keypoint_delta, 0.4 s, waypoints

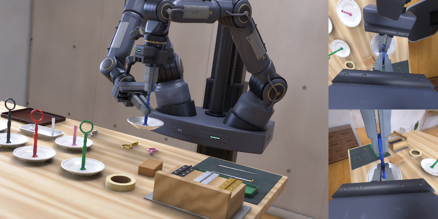R -17 289 1315, 57 38 -73, -78 -1 -62, 9. L -16 220 1315, 0 100 0, 75 1 67, 4. Camera 1223, 3 21 98, 99 -12 0

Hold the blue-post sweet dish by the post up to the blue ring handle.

R499499500494500494508501505 L500501501502499480499500519
